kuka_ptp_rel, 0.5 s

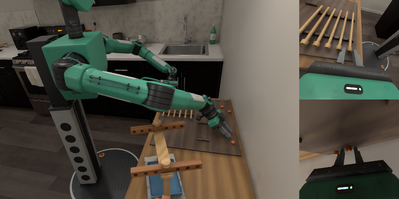R joints 83 24 -117 72 41 -61 106, 798 -245 850, 61 -35 -71, 50 87 0, 30. L joints 64 52 -94 86 -39 58 -101, 536 190 848, -22 -82 -53, -97 26 0, 24. Torso joints 680. Base. Camera 427 -956 1504, -3 86 -51, 100 -2 -8

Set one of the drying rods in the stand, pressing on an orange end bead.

R: PTP_REL {A1 -0.10, A2 -0.21, A3 -0.14, A4 -0.12, A5 -0.51, A6 -0.24, A7 0.27}
R: GRIP(0.0)
L: PTP_REL {A1 -0.06, A2 -0.12, A3 0.05, A4 -0.22, A5 0.08, A6 0.11, A7 -0.08}
L: GRIP(0.1)
